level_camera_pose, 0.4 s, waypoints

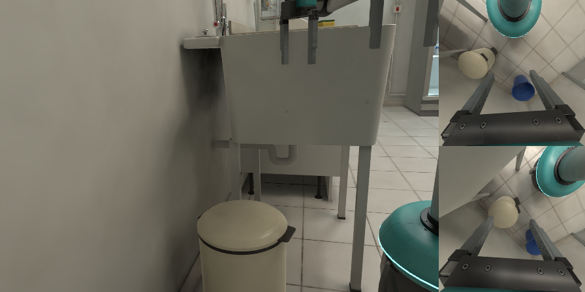R 195 30 827, 1 100 -1, 53 -1 -85, 80. L 295 -2 545, 0 100 0, 50 0 -86, 80. Camera 816, -2 28 96, 100 5 0
R549507457501600499553499415080 L574500386500600500550500414080

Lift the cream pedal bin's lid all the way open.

R549506445505600494575492434080
